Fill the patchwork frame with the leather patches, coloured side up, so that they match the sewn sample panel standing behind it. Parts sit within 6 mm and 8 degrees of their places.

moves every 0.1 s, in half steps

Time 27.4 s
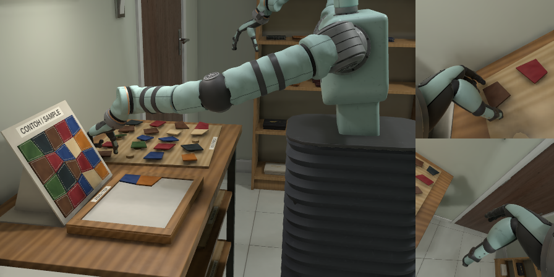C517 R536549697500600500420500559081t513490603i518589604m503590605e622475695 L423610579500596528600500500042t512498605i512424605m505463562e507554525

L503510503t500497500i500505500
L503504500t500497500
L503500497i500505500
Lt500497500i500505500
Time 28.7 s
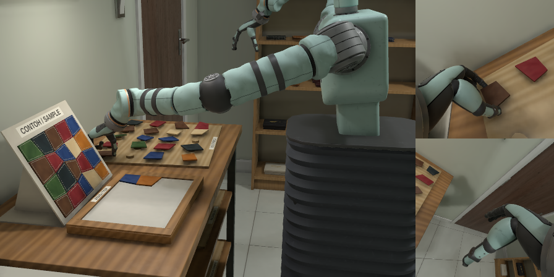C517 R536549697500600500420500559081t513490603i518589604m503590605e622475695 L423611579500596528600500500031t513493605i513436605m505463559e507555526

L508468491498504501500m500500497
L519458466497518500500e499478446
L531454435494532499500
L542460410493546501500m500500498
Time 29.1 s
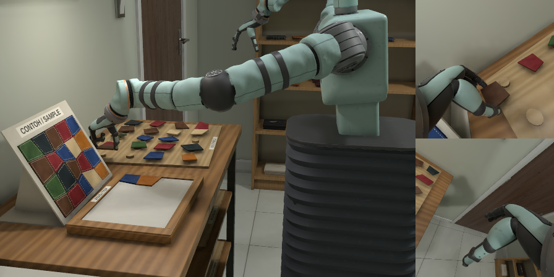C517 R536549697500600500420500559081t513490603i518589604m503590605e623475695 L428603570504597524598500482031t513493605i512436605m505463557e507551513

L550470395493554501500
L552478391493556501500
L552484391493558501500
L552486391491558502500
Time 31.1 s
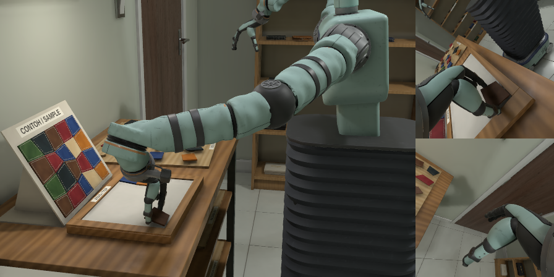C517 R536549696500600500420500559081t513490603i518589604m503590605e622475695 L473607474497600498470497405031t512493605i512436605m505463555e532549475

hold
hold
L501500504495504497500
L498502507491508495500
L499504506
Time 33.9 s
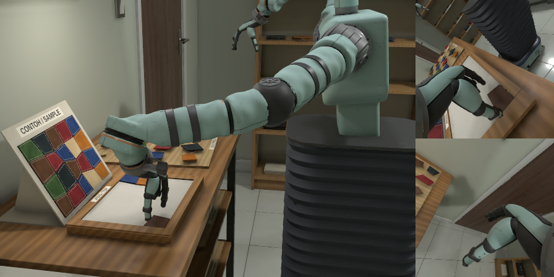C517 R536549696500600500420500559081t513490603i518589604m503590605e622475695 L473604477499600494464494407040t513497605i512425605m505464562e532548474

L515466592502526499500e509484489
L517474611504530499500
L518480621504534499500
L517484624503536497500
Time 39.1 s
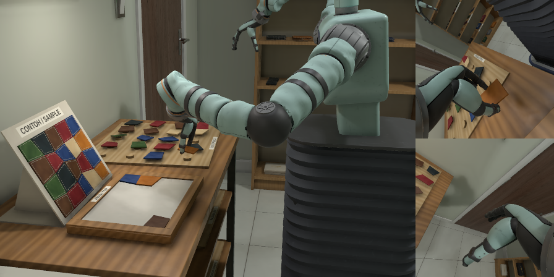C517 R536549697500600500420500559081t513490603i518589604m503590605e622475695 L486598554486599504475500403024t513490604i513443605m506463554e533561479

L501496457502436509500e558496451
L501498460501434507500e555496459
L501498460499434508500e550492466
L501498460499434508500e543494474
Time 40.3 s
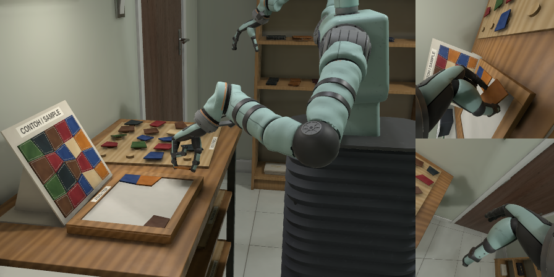C517 R536549697500600500420500559081t513490603i518589604m503590605e622475695 L484602527488595471595502467024t513490604i513443605m506463554e553569471

L500518482494470499500
L501516489494482499500
L501510494497492500500
L502506499
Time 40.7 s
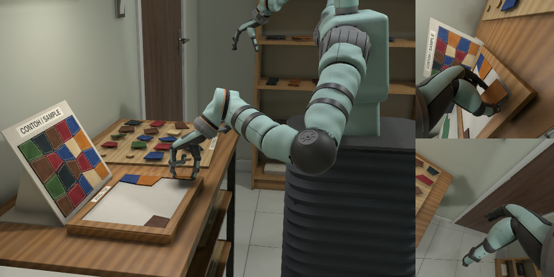C517 R536549697500600500420500559081t513490603i518589604m503590605e622475695 L484606524493594467598501483024t513490604i513443605m506463554e553573474

hold
hold
hold
L498498501499504506500
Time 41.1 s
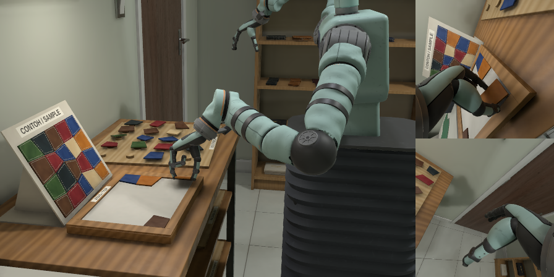C517 R536549697500600500420500559081t513490603i518589604m503590605e622475695 L484607524493594467598501482024t513490604i513443605m506463554e553574474

L496500501499508508500
L498504501499506506500
L503506500
L504504499
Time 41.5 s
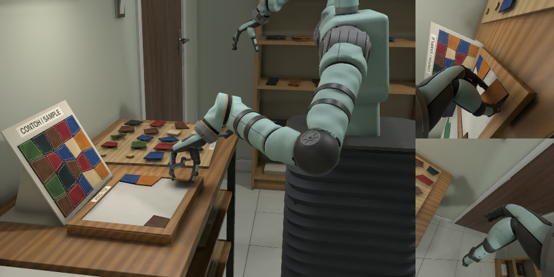C517 R536549697500600500420500559081t513490603i518589604m503590605e622475695 L484608524488594467598505479024t513490604i513443605m506463554e555574473

L506500501
L505496503
L505496503
hold
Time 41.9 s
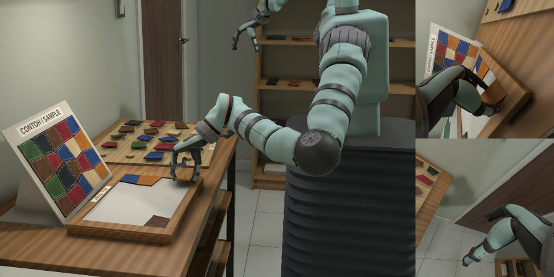C517 R536549697500600500420500559081t513490603i518589604m503590605e622475695 L484608524488594467598505479024t512490604i513443605m506463554e555574473

hold
hold
Lt501496500i500503500
Lt500501500i500501500
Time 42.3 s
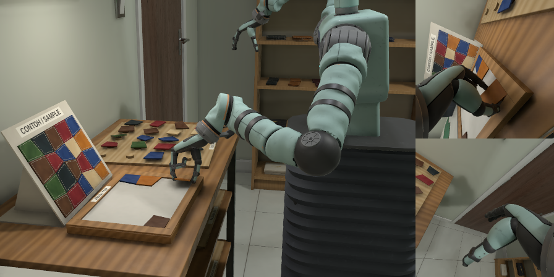C517 R536549697500600500420500559081t513490603i518589604m503590605e622475695 L484608524488594467598505479024t512490604i513442605m506463554e555574473

Li500499500
Lt500502500i500499500
Lt500502500i500498500
Lt500503500i500497500
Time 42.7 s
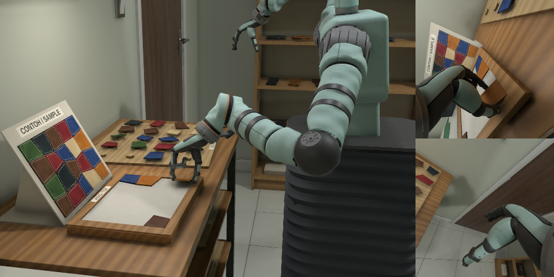C517 R536549697500600500420500559081t513490603i518589604m503590605e622475695 L484608524488594467598505479028t512492604i512440606m506463554e555574473

Lt500507500i500488500m500500503
Lt500512500i500483500m500500505
Lt500514500i500480500m500500505
Lt500509500m500500505
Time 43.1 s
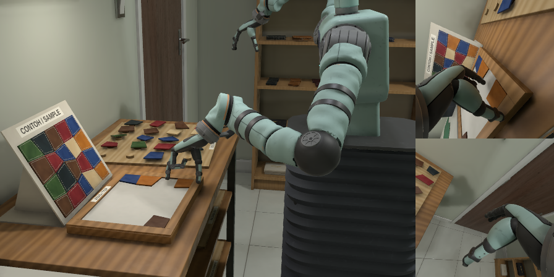C517 R536549697500600500420500559081t513490603i518589604m503590605e622475695 L484608524488594467598505479050t512505605i512420606m505464559e555574473

Lt500503500
Lt500498500m500500503
L501490502500502500500
L498476504502504499500
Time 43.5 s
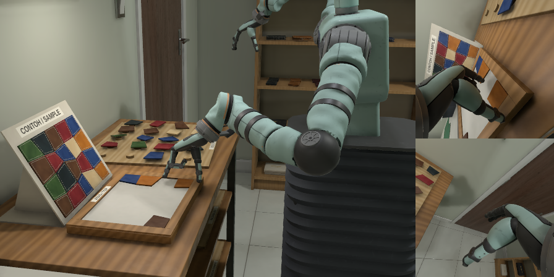C517 R536549697500600500420500559081t513490603i518589604m503590605e622475695 L484607525488594467597504478051t512504605i512417606m505464562e555574473

L493464519504514499500
L481460542507534496500
L469464563510550494500
L462472576514560491500
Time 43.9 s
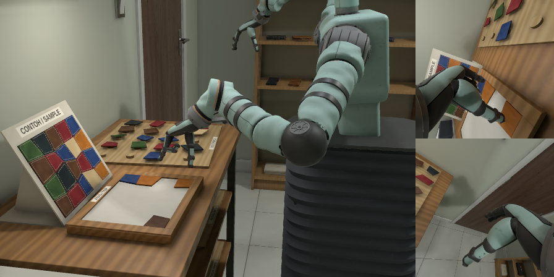C517 R536549697500600500420500559081t513490603i518589604m503590605e622475695 L479600536484596477587503451052t512504604i512417606m505464562e548569473

L460480580512566490500
L459486582511566488500
L457492583513566487500
L457496583510566487500e432502565
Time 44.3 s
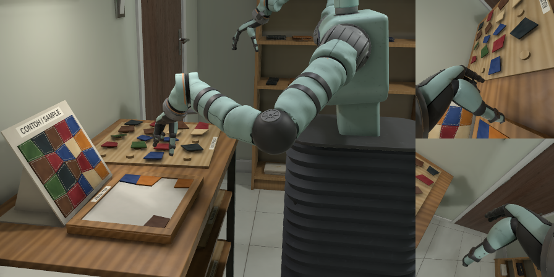C517 R536549697500600500420500559081t513490603i518589604m503590605e622475695 L469598554486599493553501415052t512504604i512417606m505464562e534565480

L457500583507566486500e427504582
L457506583506566485500e423498598
L460510577503560485500e430494606
L467514567501550489500
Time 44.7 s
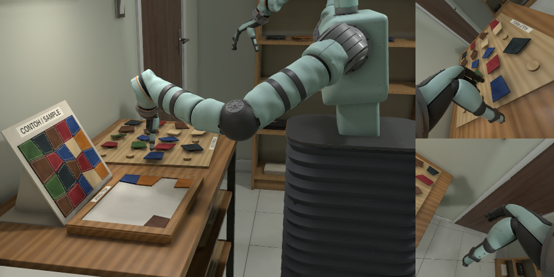C517 R536549697500600500420500559081t513490603i518589604m503590605e622475695 L460601572497600500508500400052t512504604i512417606m505464562e518565501

L479518549501538492500
L490518529500524497500
L496514514500512500500
L498508501
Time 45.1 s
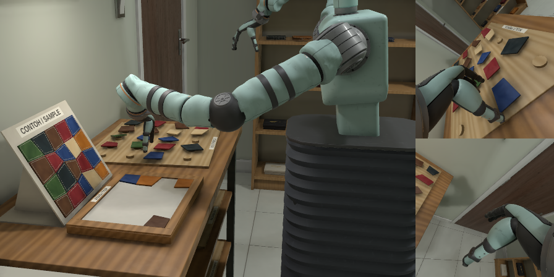C517 R536549697500600500420500559081t513490603i518589604m503590605e623475695 L457605579500600500491500400052t512504604i512417606m505464562e512564515

L500504497
hold
hold
hold
L510510499t500495500i500503500
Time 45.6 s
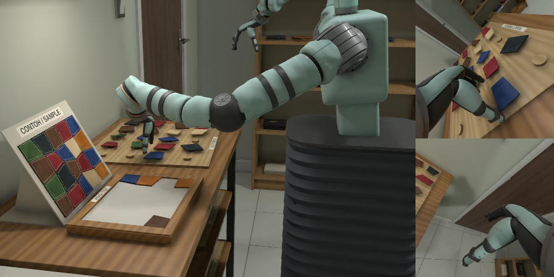C517 R536549697500600500420500559081t513490603i518589604m503590605e622475695 L457605579500600500491500400052t512504604i512417606m505464562e512564515

L517524499
L517524499i500503500
L512520498t500496500i500503500
L507512499t500496500i500503500
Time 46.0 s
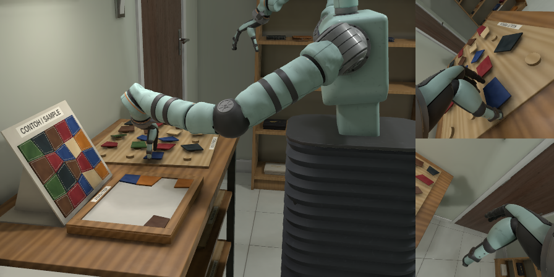C517 R536549697500600500420500559081t513490603i518589604m503590605e622475695 L460611579500600500492500400044t512499605i513421606m505464562e515567514

L504504499t500495500i500503500
L502500499i500503500
Lt500496500i500503500
hold
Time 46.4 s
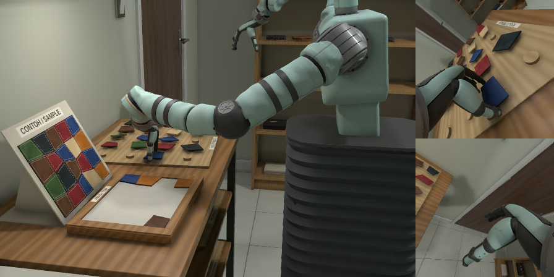C517 R536549697500600500420500559081t513490603i518589604m503590605e622475695 L460612579500600500492500400038t512495605i513425606m505464562e515568514

Lt500497500i500503500
Lt500497500
Li500503500
Lt501499500i500501500
Lt501495500i501505500m500500498
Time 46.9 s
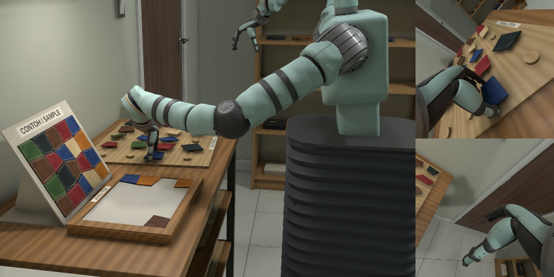C517 R536549697500600500420500559081t513490603i518589604m503590605e622475695 L460612579500600500492500400035t512492605i513426606m505464562e515568514

Lm500500497
L502492499t500494500i500506500
L503480497t500493500i500506500m500500497
L504466492m500500497
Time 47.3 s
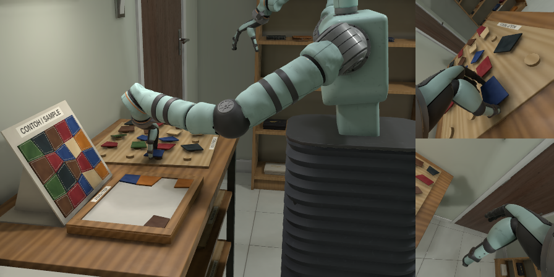C517 R536549697500600500420500559081t513490603i518589604m503590605e622475695 L460609578500600500491500400033t513491605i513427606m506463559e515567513

L510454468499502506500
L518446443501504510500i500507500m500500497
L526456419502504514500
L530470399503504519500
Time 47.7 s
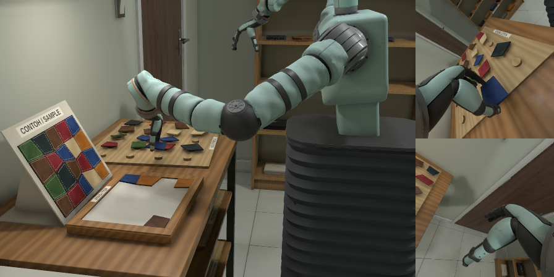C517 R536549697500600500420500559081t513490603i518589604m503590605e623475695 L464600564490599501489500401033t513491605i513428606m506463556e518564500

L531482391503506519500m500499498
L531492391501506520500
L532502392501506520500
L531510396503506519500
